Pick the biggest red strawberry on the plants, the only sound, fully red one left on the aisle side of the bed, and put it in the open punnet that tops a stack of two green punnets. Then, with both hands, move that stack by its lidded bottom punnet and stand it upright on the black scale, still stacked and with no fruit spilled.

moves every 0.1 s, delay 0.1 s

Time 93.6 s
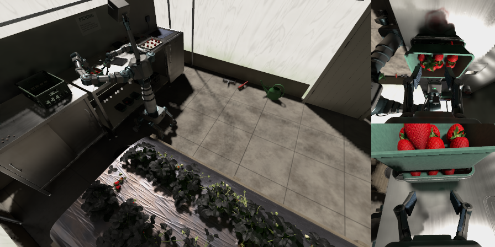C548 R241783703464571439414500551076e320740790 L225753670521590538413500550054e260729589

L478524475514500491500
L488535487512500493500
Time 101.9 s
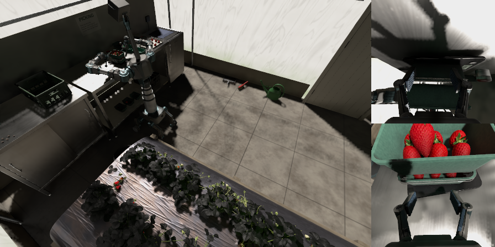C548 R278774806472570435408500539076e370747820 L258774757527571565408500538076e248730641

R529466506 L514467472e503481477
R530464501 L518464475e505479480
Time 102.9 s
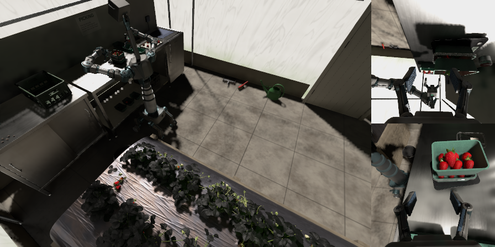C548 R298751808473571435408500539076e385741822 L270752741527571565408500538076e252716626

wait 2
R500498498
R499498497 L500499497
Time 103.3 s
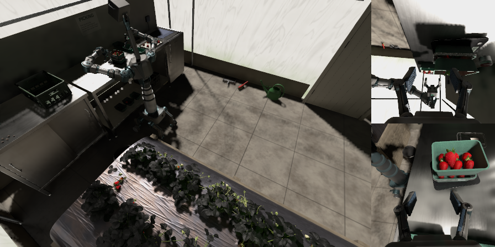C548 R297751808473571435408500539076e385741822 L270752741528571565408500539076e252716626

hold
R500498497 L500498497
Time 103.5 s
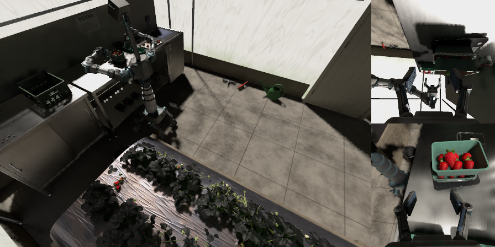C548 R297751807473571435408500539076e384741822 L270752741528571565408500539076e252716625

hold
hold
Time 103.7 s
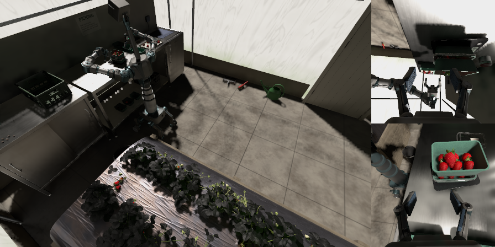C548 R297751807473571435408500539076e384741822 L270752741528571565408500539076e252716625

hold
hold
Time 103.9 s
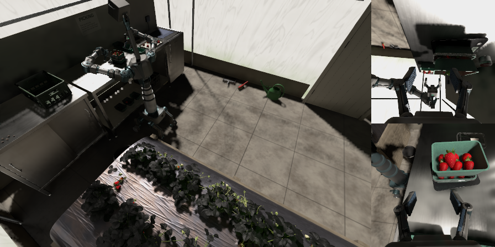C548 R297751807473571435408500539076e384741822 L270752741528571565408500539076e252716625

hold
hold
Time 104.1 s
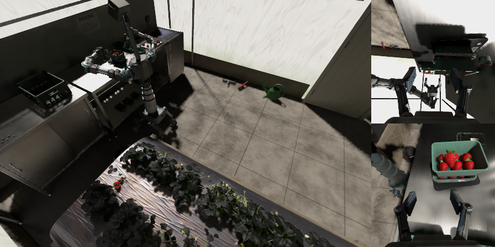C548 R297751807473571435408500539076e384741822 L270752741528571565408500539076e252716625

hold
hold
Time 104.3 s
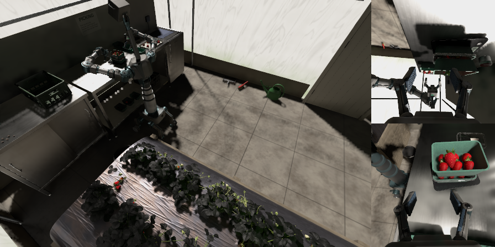C548 R297751807473571435408500539076e384741822 L270752741528571565408500539076e252716625

hold
hold
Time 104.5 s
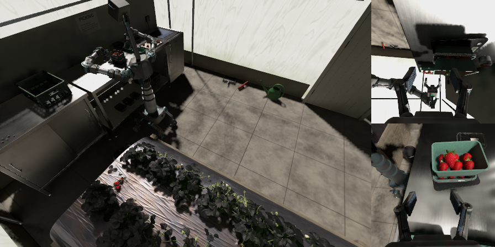C548 R297751807473571435408500539076e384741822 L270752741528571565408500539076e252716625

done
